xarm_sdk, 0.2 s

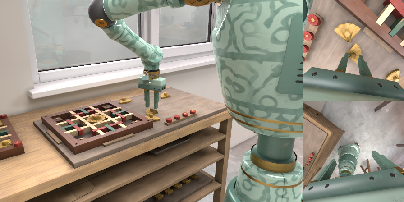R 346 -167 304, 0 0 -100, 0 -100 0, 110. L 348 374 55, 0 0 -100, 46 89 0, 30. Base. Camera -698 349 438, 94 2 -33, 2 -100 -1
right.set_servo_cartesian([346.1, -166.7, 304.2, 179.8, 0.1, -0.1])
right.set_gripper_position(850)
left.set_servo_cartesian([348.3, 374.3, 55.0, 179.8, -0.2, 152.9])
left.set_gripper_position(231)
base.move(0.0, 0.0, 0.0)

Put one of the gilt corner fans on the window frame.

left.set_servo_cartesian([348.7, 374.5, 44.4, 179.8, -0.2, 152.9])
base.move(0.1, 0.0, 0.0)
